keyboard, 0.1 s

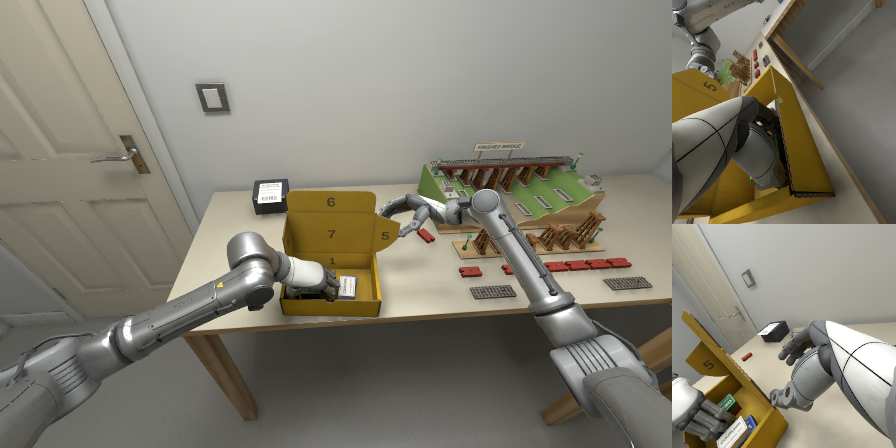R 137 488 551, -82 52 -25, -35 -10 93, 49, tips 13 19 134, 25 84 135, 6 84 135, -11 84 131. L -59 610 415, 1 98 21, -99 4 -13, 69, tips 12 -8 134, 24 -93 136, 7 -94 135, -11 -95 131. Base. Camera 1480, 0 66 75, 100 0 0

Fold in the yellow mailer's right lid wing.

R> a1 f1 s11 i3 q1 l1 L> z3
